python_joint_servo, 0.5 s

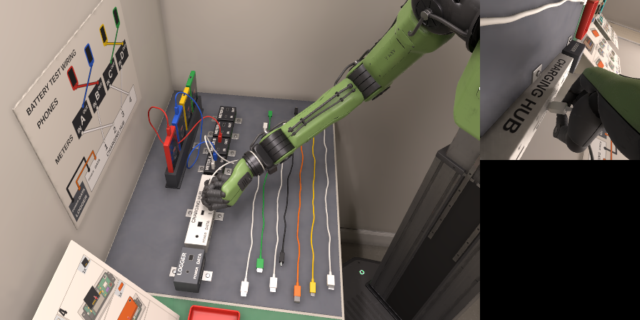R joints -19 29 93 -3 -53, 468 -375 57, 73 -60 -33, 60 79 -9, 0, tips 16 41 105, 19 50 108, 6 45 61, -10 43 55. Torso joints 819. Base. Camera 703 194 824, -36 -59 -73, -85 52 0
arm.servo_j([-0.328, 0.513, 1.618, -0.046, -0.923])
arm.gripper.move(0.000)
arm.move_thumb(0.016, 0.041, 0.105)
arm.move_index(0.019, 0.050, 0.108)
arm.move_middle(0.006, 0.045, 0.061)
arm.move_ring(-0.010, 0.043, 0.055)
torso.move(0.819)
base.move(0.000, 0.000, 0.000)

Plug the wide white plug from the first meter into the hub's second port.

arm.servo_j([-0.331, 0.515, 1.626, -0.051, -0.922])
arm.gripper.move(0.005)
arm.move_thumb(0.017, 0.030, 0.107)
arm.move_index(0.017, 0.065, 0.108)
arm.move_middle(0.006, 0.043, 0.072)
arm.move_ring(-0.010, 0.041, 0.062)
